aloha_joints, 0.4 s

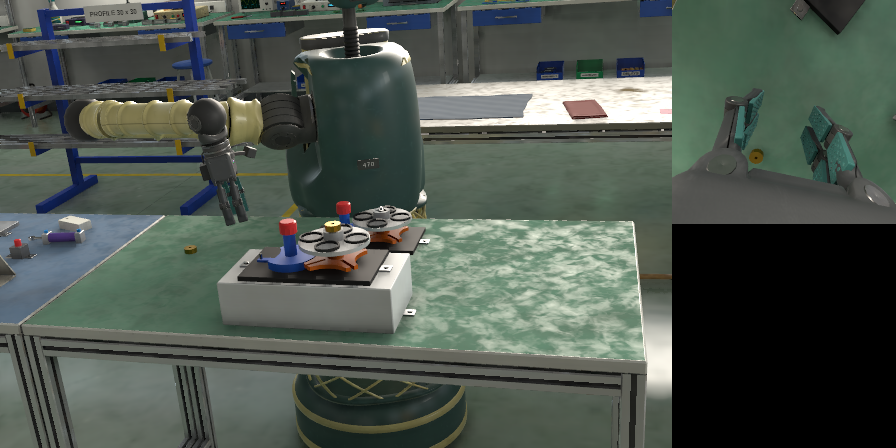R joints 139 78 54 129 110 87 -39, 524 -359 96, 1 15 -99, 100 -5 0, 61. Torso joints 506. Base. Camera 2404 -278 721, -94 7 -34, 11 99 -9
[2.421, 1.366, 0.951, 2.244, 1.923, 1.523, -0.686, 0.55, 0.506, 0.000, 0.000, 0.000]

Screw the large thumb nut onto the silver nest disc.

[2.458, 1.521, 0.925, 2.227, 1.776, 1.713, -0.983, 0.55, 0.506, 0.000, 0.000, 0.000]
